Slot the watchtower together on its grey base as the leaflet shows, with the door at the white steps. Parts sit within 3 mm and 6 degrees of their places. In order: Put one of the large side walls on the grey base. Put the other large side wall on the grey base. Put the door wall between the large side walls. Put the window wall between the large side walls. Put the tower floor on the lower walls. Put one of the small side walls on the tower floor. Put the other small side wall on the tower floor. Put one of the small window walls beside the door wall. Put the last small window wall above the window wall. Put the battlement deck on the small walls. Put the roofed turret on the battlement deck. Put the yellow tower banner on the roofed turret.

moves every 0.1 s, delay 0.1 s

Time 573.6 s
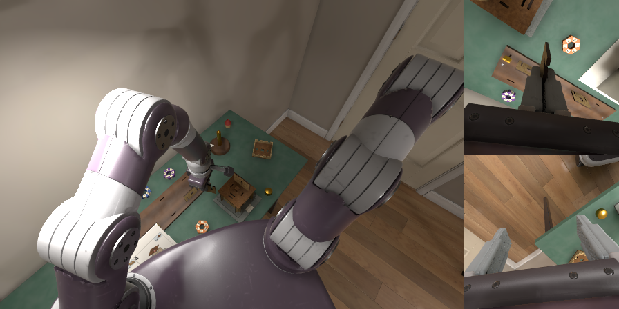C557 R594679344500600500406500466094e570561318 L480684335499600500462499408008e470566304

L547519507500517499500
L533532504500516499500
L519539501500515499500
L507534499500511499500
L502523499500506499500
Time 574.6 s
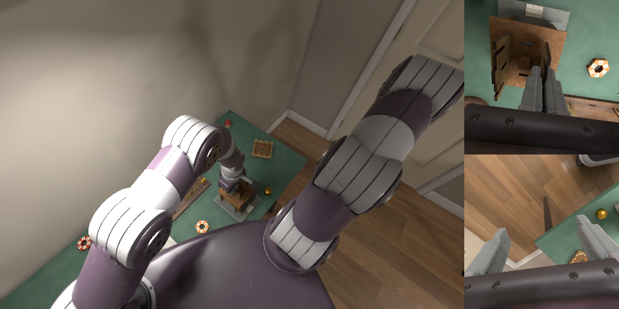C557 R594679344500600500406500466094e570561318 L498702338500600498434499425008e481584309

L499501498
L499503498501500500500
L500505498
L500505498
L499505499
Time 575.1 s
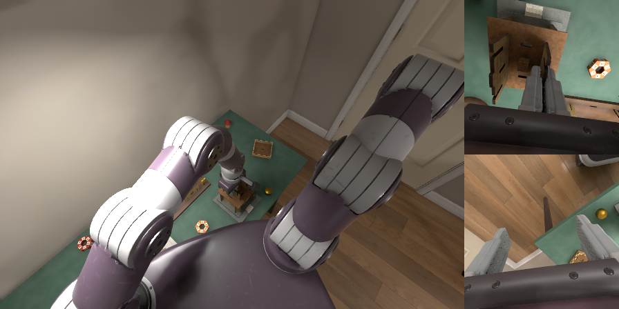C557 R594679344500600500406500466094e570561318 L498704338500600499434499425008e482586310

L499505499
L499502499
hold
L499499499
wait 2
L499499499500500500510
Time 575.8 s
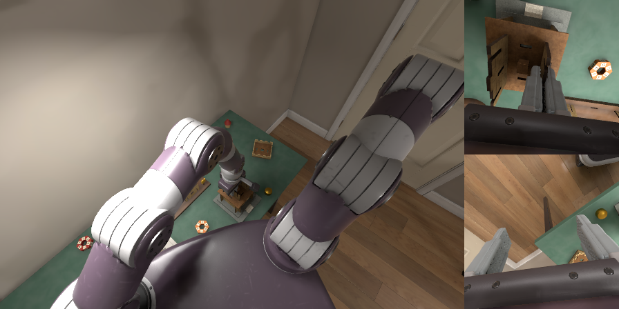C557 R594679344500600500406500466094e570561318 L498705338500600499434499425008e482587310

L499499499500500500503
hold
hold
hold
L500500498
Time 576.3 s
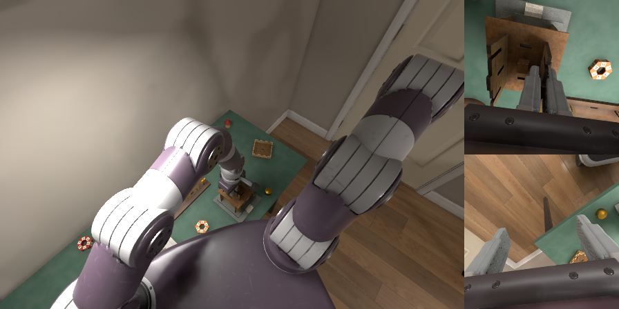C557 R594679344500600500406500466094e570561318 L498705338500600499434499425011e482587310

hold
hold
hold
hold
hold
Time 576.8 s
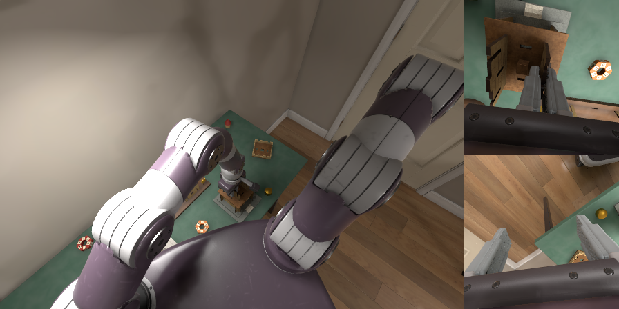C557 R594679344500600500406500466094e570561318 L498706338499600499434499425011e482587310

hold
hold
L499485499500500500518
L499471499500501500500
L495460497500505500500
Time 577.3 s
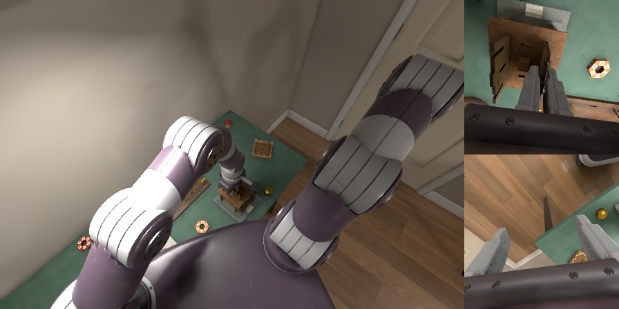C557 R594679344500600500406500466094e570561318 L498700338500600499434499425029e481582308

L489454494500509500500
L479457490500514500500
L469463486500517500500
L460469483500518500500
L457474482500518501500
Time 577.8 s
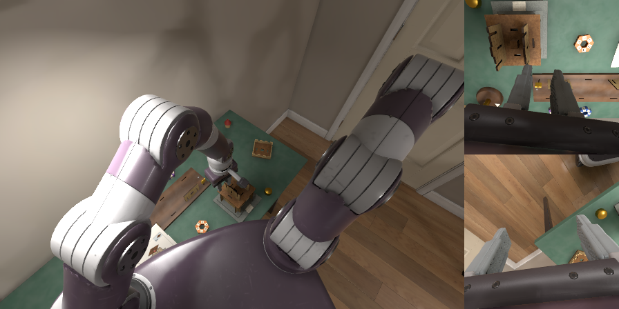C557 R594679344500600500406500466094e570561318 L486679333501600500417501444029e470562300

L455478480500518501500
L454481480500518501500
L453483480500518501500
L453484479500519501500
L452486478499519502500
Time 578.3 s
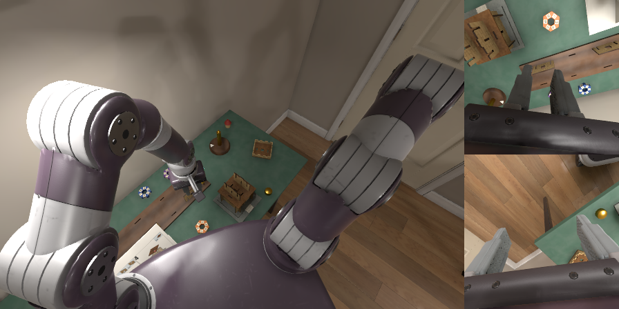C557 R594679344500600500406500466094e570561319 L462669323501600501403501475029e455550292

L451490479499518502500
L451497479499518502500
L451504479500518501500
L453513480500518501500
L456522480500518502500e472511514
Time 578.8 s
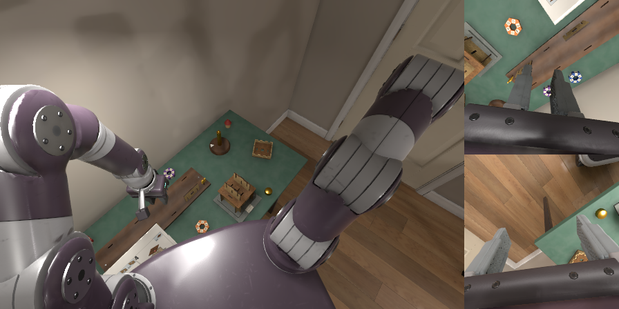C557 R595679344500600500406500466094e571561319 L438670313501600500400501507029e440547288

L462531483500518502500
L469538486499518502500
L475545488500519501500
L481548491500518501500e473543529
L486548494500518500500e478546524
